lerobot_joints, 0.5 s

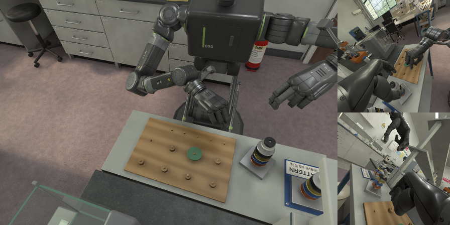R joints 56 21 -48 122 33 -56 22, 482 81 914, 38 48 -79, 48 63 61, 0, tips 21 44 80, 18 48 125, 6 43 74, -10 40 66, -22 39 60. L joints 118 67 -78 107 117 -70 -1, 463 219 1052, -2 -21 -98, -67 73 -15, 51, tips 15 -14 124, 24 -80 126, 6 -80 125, -10 -40 66, -21 -39 60. Torso joints 173. Base. Camera 925 40 1513, -58 -21 -78, -28 96 -5
{"right_j1.pos": 55.6, "right_j2.pos": 21.0, "right_j3.pos": -48.4, "right_j4.pos": 122.5, "right_j5.pos": 32.8, "right_j6.pos": -55.9, "right_j7.pos": 22.4, "right_grip.pos": 0, "right_thumb_x.pos": 21.0, "right_thumb_y.pos": 44.2, "right_thumb_z.pos": 80.4, "right_index_x.pos": 17.6, "right_index_y.pos": 47.8, "right_index_z.pos": 124.6, "right_middle_x.pos": 6.1, "right_middle_y.pos": 43.5, "right_middle_z.pos": 74.0, "right_ring_x.pos": -10.3, "right_ring_y.pos": 39.8, "right_ring_z.pos": 66.0, "right_little_x.pos": -22.1, "right_little_y.pos": 39.0, "right_little_z.pos": 59.8, "left_j1.pos": 118.5, "left_j2.pos": 67.3, "left_j3.pos": -78.0, "left_j4.pos": 106.5, "left_j5.pos": 116.8, "left_j6.pos": -70.2, "left_j7.pos": -1.0, "left_grip.pos": 53, "left_thumb_x.pos": 14.6, "left_thumb_y.pos": -14.0, "left_thumb_z.pos": 123.9, "left_index_x.pos": 23.5, "left_index_y.pos": -79.9, "left_index_z.pos": 125.6, "left_middle_x.pos": 6.1, "left_middle_y.pos": -80.0, "left_middle_z.pos": 125.2, "left_ring_x.pos": -10.1, "left_ring_y.pos": -39.9, "left_ring_z.pos": 66.2, "left_little_x.pos": -21.2, "left_little_y.pos": -38.6, "left_little_z.pos": 60.0, "t1.pos": 173.1, "forward.pos": 0.0, "left.pos": 0.0, "turn_left.pos": 0.0}

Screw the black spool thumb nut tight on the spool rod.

{"done": true}
